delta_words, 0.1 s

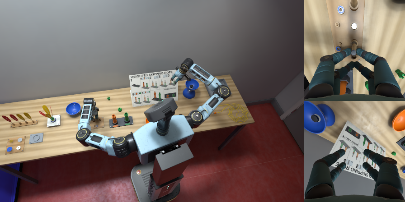R 247 1219 1005, -18 97 18, -69 0 -72, 42, tips 19 -29 131, 19 29 131, -19 29 131, -19 -29 131. L -406 1463 784, 0 100 0, -18 0 98, 7, tips 19 10 130, 19 -13 130, -19 -5 130, -19 5 130. Base. Camera 1541, 4 84 54, 100 -4 0

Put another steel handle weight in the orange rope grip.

R right 0 close 1i500500500m500500500r500500500 L right 40 up 53 near 7 cw 14 close 7t500483492i500527486m500524485r500477485 B500500500
